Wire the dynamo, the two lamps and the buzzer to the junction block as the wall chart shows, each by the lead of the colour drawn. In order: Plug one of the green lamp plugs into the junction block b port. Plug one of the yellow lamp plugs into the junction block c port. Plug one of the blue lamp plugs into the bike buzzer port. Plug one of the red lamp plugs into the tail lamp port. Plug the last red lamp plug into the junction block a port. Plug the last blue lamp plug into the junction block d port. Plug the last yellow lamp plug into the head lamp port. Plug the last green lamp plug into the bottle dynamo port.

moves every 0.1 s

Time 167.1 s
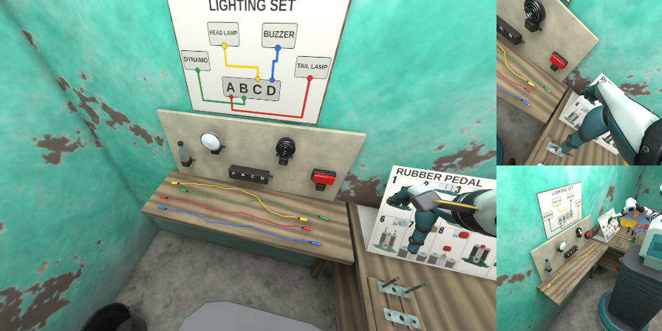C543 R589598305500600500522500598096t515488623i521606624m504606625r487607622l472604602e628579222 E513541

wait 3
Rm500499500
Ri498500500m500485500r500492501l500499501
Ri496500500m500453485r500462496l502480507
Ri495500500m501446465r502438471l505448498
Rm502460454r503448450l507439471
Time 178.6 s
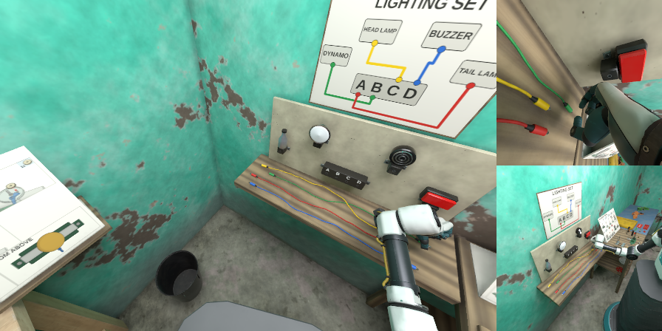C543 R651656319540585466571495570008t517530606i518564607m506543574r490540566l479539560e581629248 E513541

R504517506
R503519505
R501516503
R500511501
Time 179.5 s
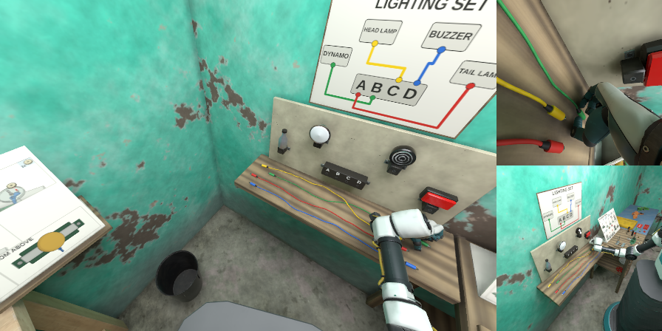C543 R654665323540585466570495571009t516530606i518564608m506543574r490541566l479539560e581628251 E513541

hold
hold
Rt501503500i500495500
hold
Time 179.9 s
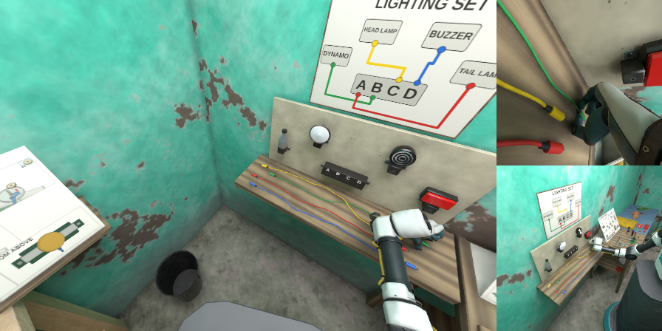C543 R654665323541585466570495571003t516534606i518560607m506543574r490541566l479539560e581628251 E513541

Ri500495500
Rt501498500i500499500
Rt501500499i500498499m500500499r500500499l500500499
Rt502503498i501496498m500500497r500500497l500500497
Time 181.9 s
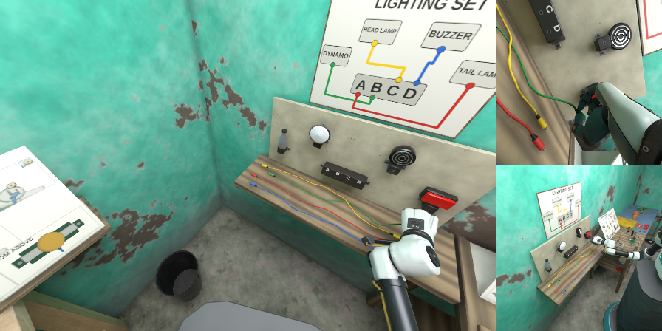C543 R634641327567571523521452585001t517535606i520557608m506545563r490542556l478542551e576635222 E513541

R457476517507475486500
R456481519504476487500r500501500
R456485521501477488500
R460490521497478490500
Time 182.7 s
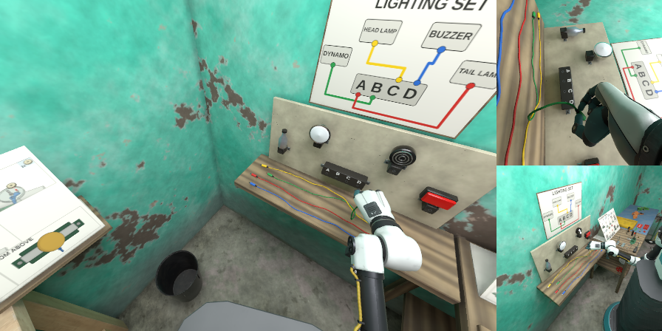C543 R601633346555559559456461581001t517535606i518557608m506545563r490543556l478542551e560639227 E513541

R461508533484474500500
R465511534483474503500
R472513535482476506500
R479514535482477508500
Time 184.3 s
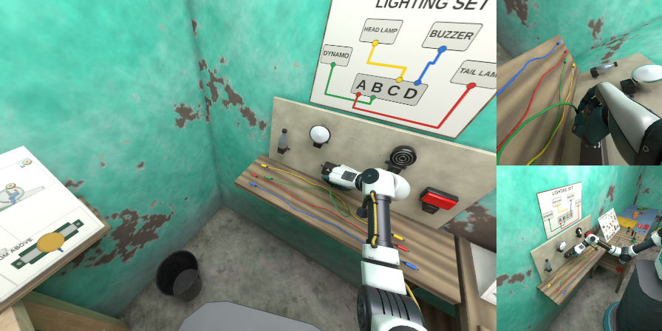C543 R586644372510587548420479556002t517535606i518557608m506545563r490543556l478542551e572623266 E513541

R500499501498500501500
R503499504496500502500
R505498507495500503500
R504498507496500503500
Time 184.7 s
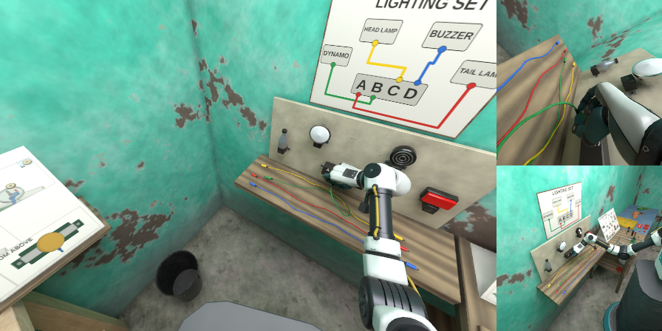C543 R587644374507590543421479557002t517535606i518557608m506545563r490543556l478542551e573620270 E513541

R503498505497500502500
R502498503
R501498502
R501498502
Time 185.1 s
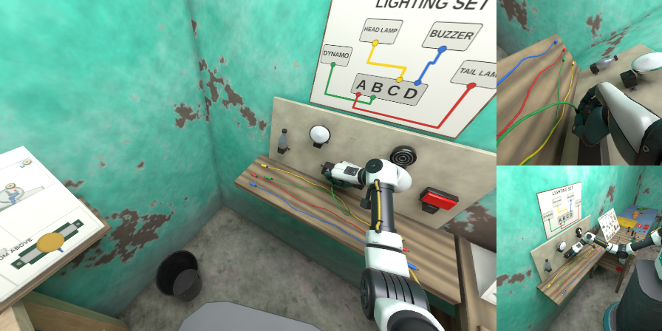C543 R588644376506591541421479558002t517535606i518557608m506545563r490543556l478542551e574617273 E513541

R501498502
R500498502
R500498501
R501498501t500506497i501494497
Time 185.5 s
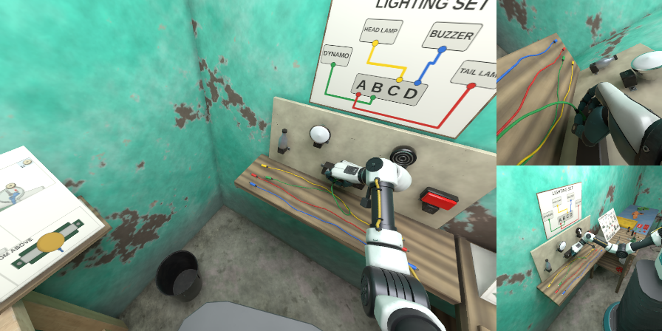C543 R589644376506591541421479558002t517535606i519557608m506545563r490543556l478542551e575616274 E513541

R501498501t500507497i501493497
Rt500508497i501492496
Rt500509496i502491495
Rt500510495i502490494
hold
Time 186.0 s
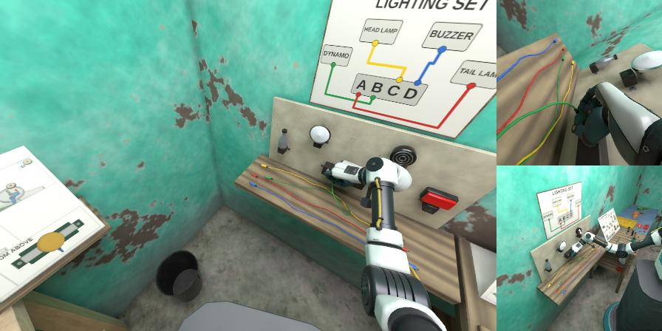C543 R589644377506591541421479558001t517535606i519557608m506545563r490543556l478542551e575616274 E513541

Rt501515492i503485491m500500501
Rt502521487i504481486
R500498501
R501498502i504480485m500500499
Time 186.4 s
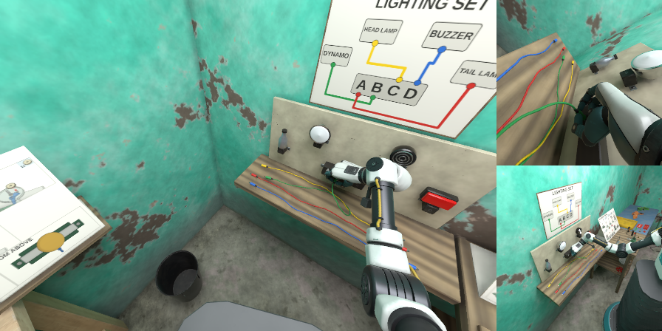C543 R589644377506591541421479558001t518535606i519557608m506545563r490543556l478542551e575616274 E513541

R502498503
R503497504
R504497505
R505497506
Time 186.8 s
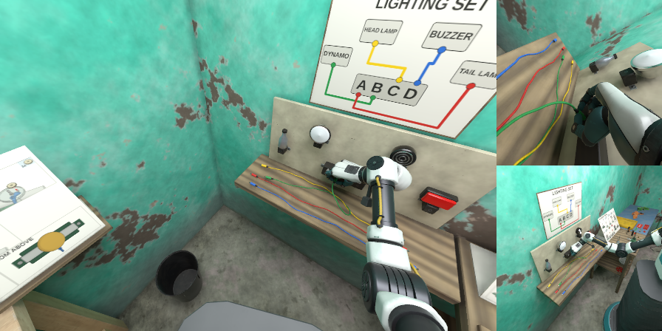C543 R590644378506591541421479558001t518535606i519557608m506545562r490543556l478542551e576615275 E513541

R507497507
R508497507
R508496507
hold
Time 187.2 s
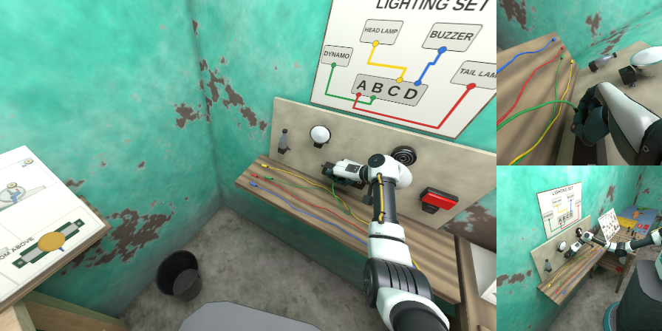C543 R591644379505591541421479557001t519535606i519557608m506545562r490543556l478542551e577613277 E513541

Rt501521486i504480486
hold
hold
R503497502
R501498500
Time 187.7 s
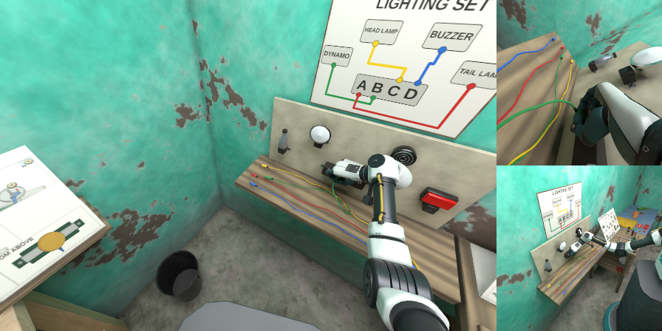C543 R591644379506591541421479557001t520535606i519557608m506545562r490543556l478542551e577613277 E513541

R499498498
R497499497
R497499497
hold
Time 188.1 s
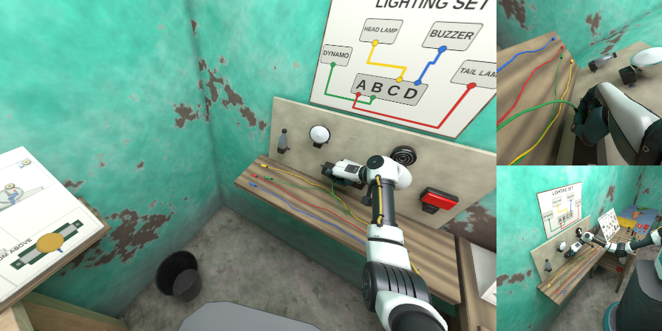C543 R590644378506591542421479558000t519536606i518557609m506545562r490543556l478542551e575615275 E513541

hold
R498498498t500511494i502489493
R499498499t501500500i500499500
Rt501498500i500502500
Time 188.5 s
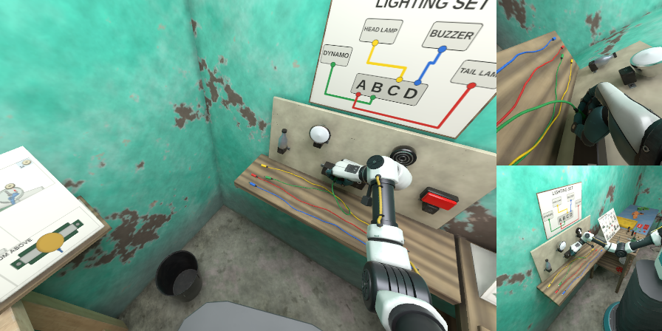C543 R590644378506591541421479558001t519535606i518558609m506545562r490543556l478542551e575615275 E513541

R500499500t500495500i499504500
R500499501t499493500i499508499m500499503r500499502l500499501
R500498502m500499507r500500504l500500503
R499498500t499498500i500503499m500498507r500499505l500499504
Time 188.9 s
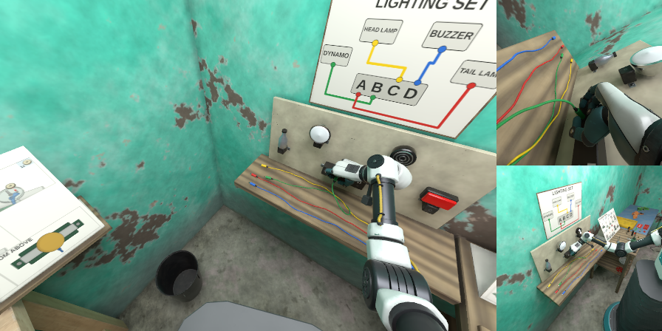C543 R591644379506591541421479558011t519528606i517565608m506544567r490543559l478541553e576614276 E513541

R498498498m500500506r500499504l501497504
R497496496t499501500m500500505r500497505l501498504
R496492494i500499500l501499504
R495488491m500500502r500499503l500500502
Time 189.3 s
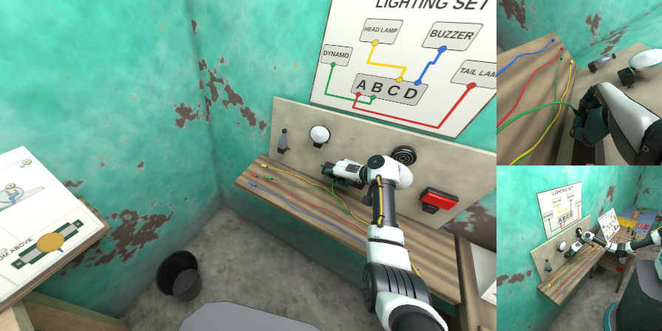C543 R590643378506591541421479558010t518529606i518565608m506543573r490540564l479539558e575615275 E513541

R495485488l500500502
R495483487
R494484487
R496490492m500500501
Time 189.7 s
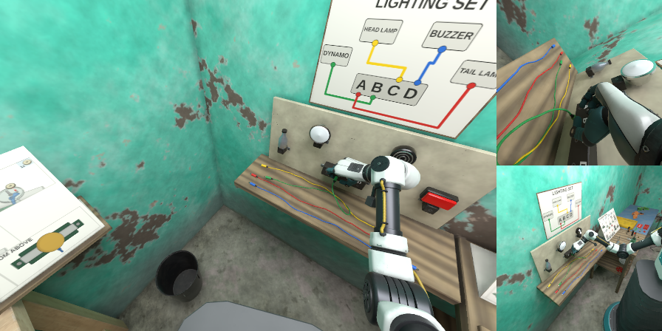C543 R588637372506591542421479558010t518529606i518565608m506543574r490540566l478539560e575618271 E513541

R498495497
hold
hold
R501498494505503497500t499494500i499506500
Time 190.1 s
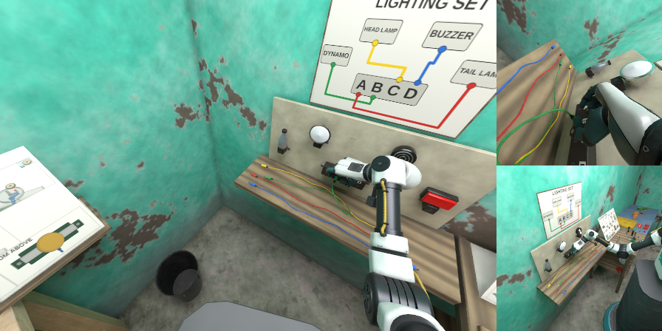C543 R588636372507591542421479558010t517529606i518565608m506543574r490540566l478539560e576618271 E513541

R504498488510507493500t498485505i498517505
R508498480514512491500t498482513i497524516
R511497476517516490500t499480516i499519515
R513498472518518490500t500486512i500509509
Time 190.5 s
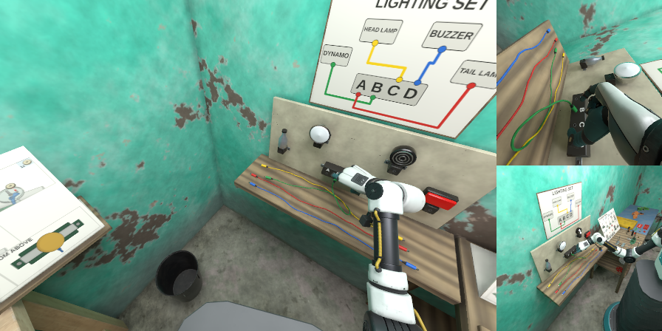C543 R592636366524580555429476566042t516510619i515589623m506543574r490540566l478539560e573629256 E513541

R514498471519520491500t501494505i500502503
R516498469519522494500t500499501
R518497467518523497500t500499500
R520497466515523499500t499498500
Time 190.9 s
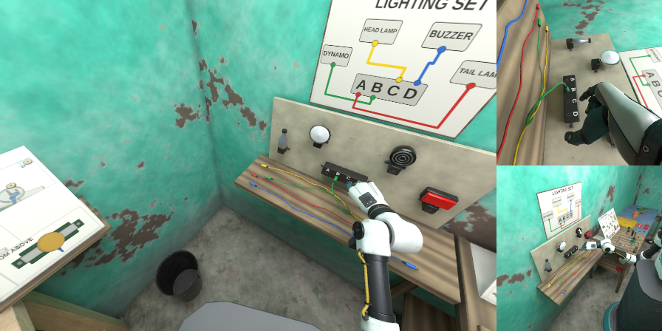C543 R601635353548562562448463577049t516503625i515592626m506543574r490540566l478539560e565637235 E513541

R521497466513524502500
R521497465509525506500
R522497464504525510500
R523497466498525512500
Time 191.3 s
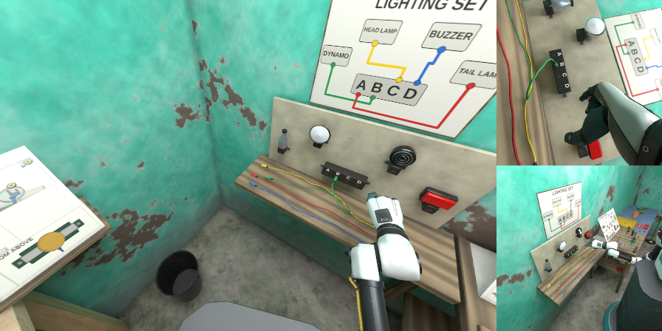C543 R611634338563560550480450584051t515502625i515591626m506543574r490540566l478539560e561639222 E513541

R524499468493525513500
R522502471489524514500
R520504474485522514500
R518507478482521514500
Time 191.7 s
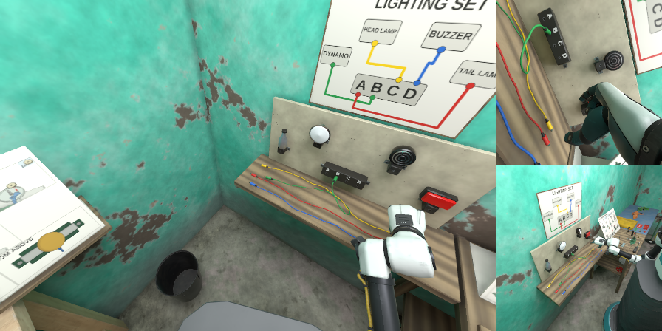C543 R621636323560579515523466591051t515502625i515591626m506543574r490540566l478539560e566638224 E513541

R517510481481520513500
R514514484479519512500
R512517488478517511500
R508517493480515509500
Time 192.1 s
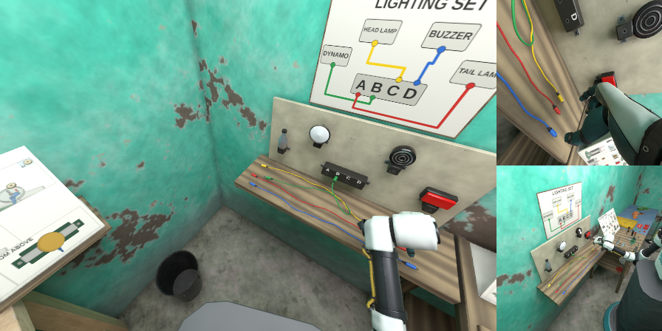C543 R626643315544587477549498587051t515502625i515591626m506543574r490540566l478539560e571636236 E513541

R505516496482512508500
R502514498487508505500
R500513499492505503500
R499508499
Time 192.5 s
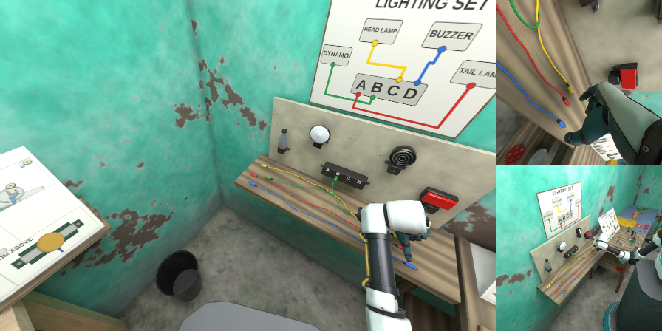C543 R627650314535584458558516580051t515502625i515591626m506543574r490540566l478539560e571633246 E513541

R499502499
hold
hold
R499505500
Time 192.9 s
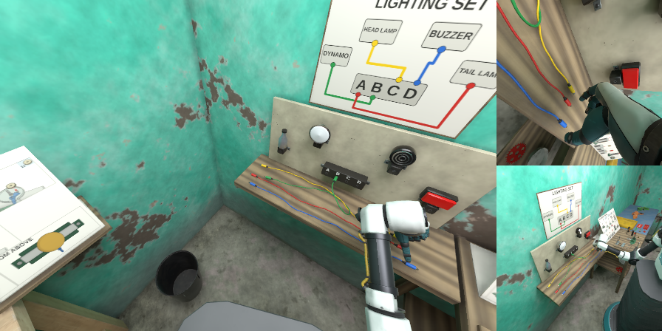C543 R627650314535584458558516580051t515502625i515591626m506543574r490540566l478539560e571633246 E513541

R498512500500501500500
R498516500
R498516500500501500500
R498513500
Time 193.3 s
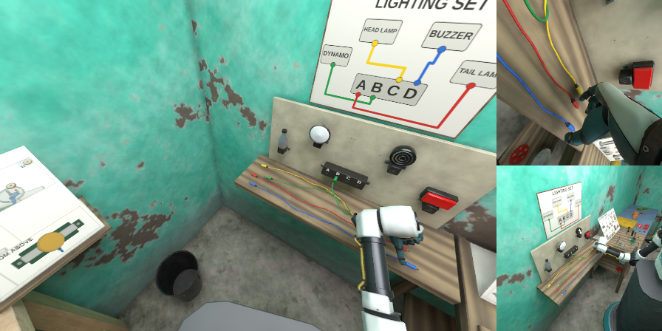C543 R627657314534584458559516579051t515502625i515591626m506543574r490540566l478539560e569634245 E513541

R498509500
R499503499
R498500498
R496498496
